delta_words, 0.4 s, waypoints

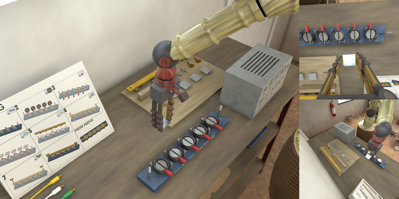R 48 767 732, 0 100 1, -70 1 -71, 45. Base. Camera 1740, 0 67 74, 100 0 0

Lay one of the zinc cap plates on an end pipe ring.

R left 5 down 5 near 102 tipaway 0 close 9 B500500500
